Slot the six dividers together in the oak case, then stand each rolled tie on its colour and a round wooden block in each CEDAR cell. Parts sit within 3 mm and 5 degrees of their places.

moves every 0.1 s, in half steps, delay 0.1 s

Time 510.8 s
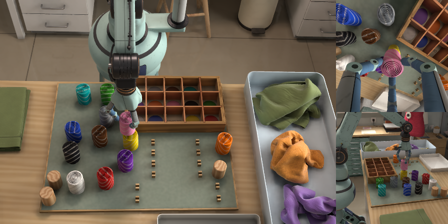C554 R485802468499600500600501504047t500468646i527515646m473516646e479693544

R576500579
R576498579i484493495m515489494
R576498579
R576500579
R577502576
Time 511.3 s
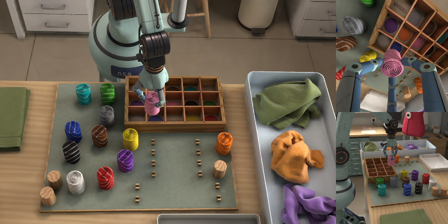C554 R506802489499600500600501504047t500468646i526516646m472515646e479689557

R575508575
R562522562503500497500
R544534545i486491494m517491493
R524534522
R508526506
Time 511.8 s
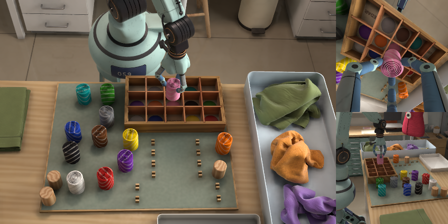C554 R522807506499600500600501504047t500468646i526516646m473516646e481689558

hold
R500504500
hold
hold
hold
R498522501
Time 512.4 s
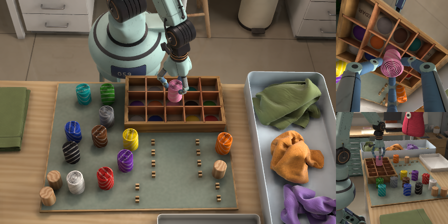C554 R522810506500600501600500504047t500468646i527515646m473516646e481689557

R498544501
R499556498
R501556497
R500544500i484493494m516490494
R500526500t500509497i488495496m512492496
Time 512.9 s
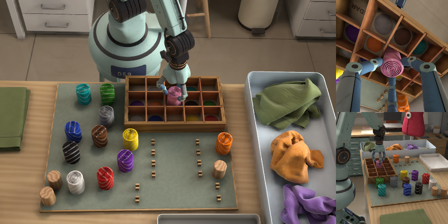C554 R522822506500600501600500504047t500468646i527515646m473516646e487692548

Rt500503499i496498499m504497499
R500502500t500499500i501500500m499501500
Rt500497500i503501500m498502500
Rt500497500i503501500m498502500
hold
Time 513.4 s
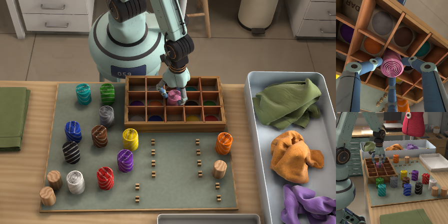C554 R522824506500600501600500504051t500466646i529517646m471517646e488693547

Ri502501500
Rt500499500m499500500
Rm499500500
Ri501501500
Rm499500500
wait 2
R498484501
R496464499500502500500t500497500i503502500m497502500
R484442490500508500500
